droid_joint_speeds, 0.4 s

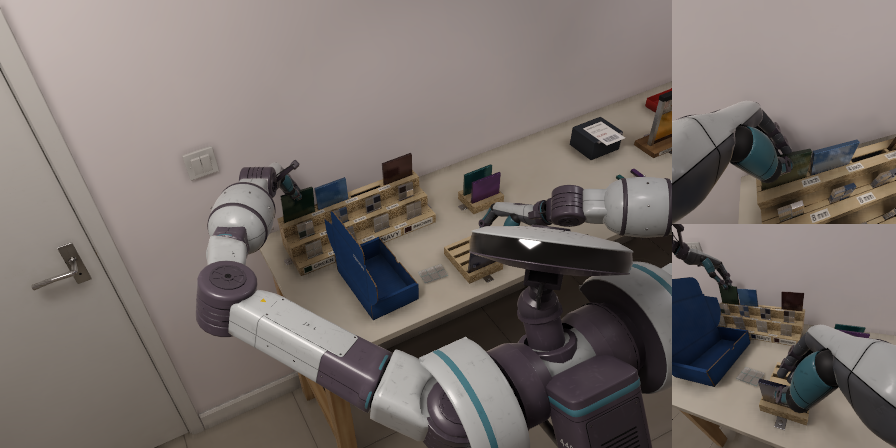R joints 95 83 -76 134 57 -39 74, 596 -224 125, 6 52 -85, 100 1 8, 16, tips 21 40 153, 29 76 155, 6 76 154. L joints 133 40 -112 73 104 -33 40, 979 182 204, 5 -47 -88, -100 -1 -5, 2, tips 23 -48 153, 30 -71 154, 6 -71 154. Torso joints 418. Base. Camera -408 534 1361, 70 -23 -67, -41 -91 -11

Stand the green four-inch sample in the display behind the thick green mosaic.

[0.00, 0.00, 0.00, 0.00, 0.00, 0.00, 0.00, 0.87, 0.000, 0.000, 0.000, 0.000, 0.000, 0.000, 0.000, 0.000, 0.000, -0.08, 0.05, 0.07, -0.01, 0.08, 0.05, -0.09, 1.00, 0.000, 0.000, 0.000, 0.000, 0.000, 0.000, 0.000, 0.000, 0.000, 0.000, 0.000, 0.000, 0.000]
